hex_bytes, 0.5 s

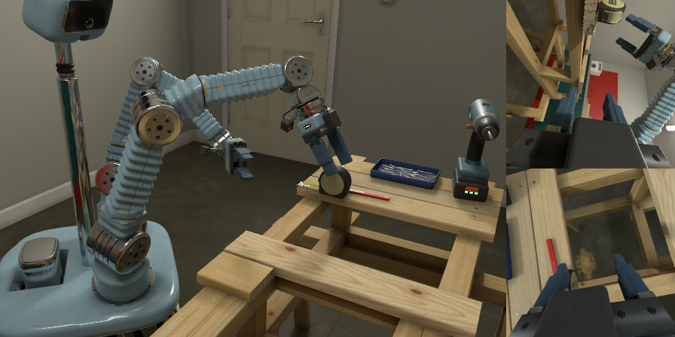R 198 394 997, 46 84 -30, -54 0 -84, 72. L -8 490 1201, 35 -1 -94, 0 -100 1, 44. Camera 1303, 1 38 93, 100 -2 0

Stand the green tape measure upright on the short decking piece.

59553173E7F47EE8223BCA0084A45E80080080088E
